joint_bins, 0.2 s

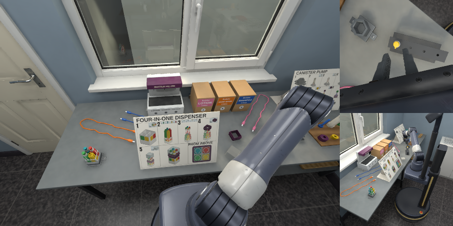R joints 53 64 45 -20 67 82, 394 -553 142, -19 -26 -95, -80 60 0, 28. Torso joints 531. Base. Head -6 49. Camera 19 144 774, 66 -7 -75, -10 -99 0

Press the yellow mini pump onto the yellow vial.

128 141 107 130 146 162 64 128 128 128 128 128 128
